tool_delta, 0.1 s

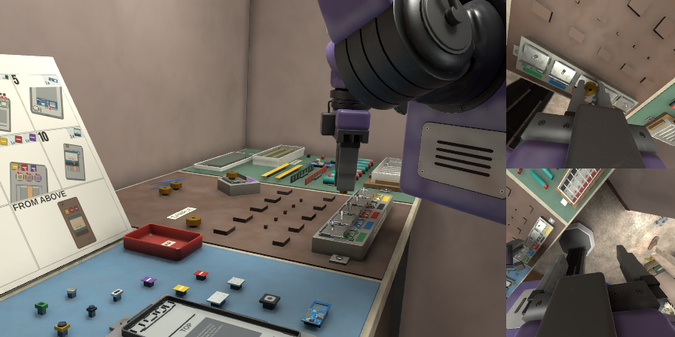R 438 -56 926, 0 100 0, 86 0 51, 94. L 160 177 743, -1 100 0, 6 0 100, 23. Base. Camera 252, 1 21 98, 100 -3 0

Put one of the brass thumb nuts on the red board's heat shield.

R501499500 L488496509500499491489 B500500500
